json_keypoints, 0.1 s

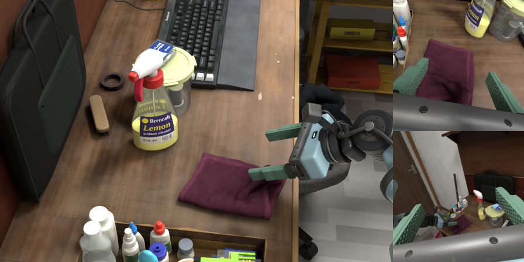R 409 -58 506, 16 99 -7, 99 -16 -2, 110. L 333 387 104, 79 30 -54, 35 -94 -2, 90. Camera -31 969 852, 47 -52 -71, -74 -67 0
{"right": {"points": [389.9, -176.5, 515.0, 344.5, -48.0, 507.9, 472.8, -68.6, 504.7]}, "left": {"points": [238.9, 350.3, 168.2, 352.5, 335.0, 102.7, 314.0, 438.2, 104.4]}}

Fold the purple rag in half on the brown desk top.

{"right": {"points": [389.8, -176.8, 515.0, 344.4, -48.2, 507.9, 472.7, -68.9, 504.7]}, "left": {"points": [212.0, 320.1, 178.6, 329.2, 306.1, 119.4, 290.7, 409.4, 121.3]}}
